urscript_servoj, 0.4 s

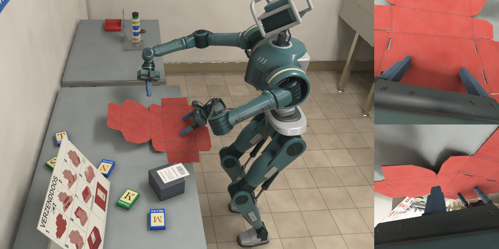R joints 76 34 -86 50 127 -71 70, 603 -177 898, 1 69 -73, -90 -30 -31, 0. L joints 72 17 -115 112 10 -79 107, 440 -6 819, 75 -15 -64, -20 -98 0, 106. Torso joints 389. Base. Camera 651 1480 1985, -12 -78 -61, -99 12 4
servoj([1.3330, 0.5891, -1.4953, 0.8735, 2.2232, -1.2366, 1.2154]) # right
rq_move(255) # right
servoj([1.2552, 0.2915, -2.0047, 1.9498, 0.1731, -1.3858, 1.8591]) # left
rq_move(8) # left
set_torso([0.389])
set_base([0.000, 0.000, 0.0000])

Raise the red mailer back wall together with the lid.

servoj([1.1537, 0.6608, -1.3565, 0.8708, 2.3985, -1.0235, 1.4114]) # right
rq_move(254) # right
servoj([1.2389, 0.2909, -2.0114, 1.9273, 0.1583, -1.3670, 1.8604]) # left
rq_move(0) # left
